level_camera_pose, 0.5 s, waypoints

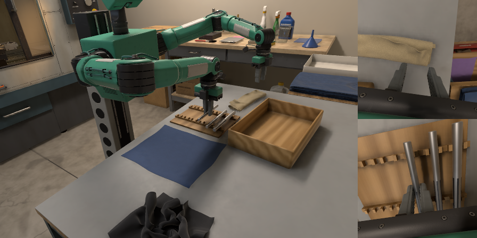R 99 466 906, -1 100 -1, 80 0 -60, 11. L 395 415 1153, 0 100 -1, 76 0 65, 40. Base. Camera 514, -3 48 88, 100 6 0
R525617476499600499580500440011 L599604538500600499576500565040 B500500500

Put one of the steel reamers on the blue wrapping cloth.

R515613429499600500581501441000
